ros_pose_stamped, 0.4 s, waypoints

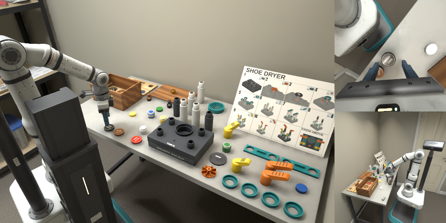R 97 -266 63, 1 0 -100, 85 -53 1, 65. Base. Camera -858 154 752, 64 -54 -55, -67 -74 -4
pose: {position: {x: 0.0967, y: -0.2661, z: 0.0634}, orientation: {x: 0.875, y: 0.484, z: 0.005, w: 0.004}}
gripper: {position: 0.0650}
base: {forward: 0.0000, left: 0.0000, turn_left: 0.000}

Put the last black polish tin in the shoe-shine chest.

pose: {position: {x: 0.0850, y: -0.2685, z: 0.0623}, orientation: {x: 0.875, y: 0.485, z: -0.001, w: 0.002}}
base: {forward: -0.0001, left: 0.0000, turn_left: 0.000}
